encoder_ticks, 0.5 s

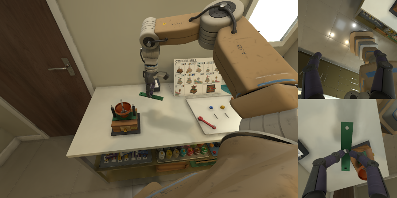R joints 121 30 -126 81 -75 28 12, 455 -327 216, 0 -1 -100, -56 83 0, 10, tips 0 -15 145, 0 12 145. L joints 170 22 -142 100 -77 65 -130, 317 298 438, 0 0 -100, 0 -100 0, 126, tips 0 75 146, 0 -74 147. Torso joints 517. Base. Head -36 42. Camera 88 -50 593, 60 -43 -67, -58 -81 0
3425,2393,620,2974,1193,2365,2190,10,0,-15,145,0,12,145,3978,2296,428,3187,1170,2788,574,126,0,75,146,0,-74,147,517,0,0,2048,1642,2523

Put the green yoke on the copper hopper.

3440,2057,525,2664,1201,2616,1961,0,0,-1,139,0,-7,136,3978,2298,429,3188,1170,2787,575,126,0,75,146,0,-74,147,517,0,0,2048,1642,2523
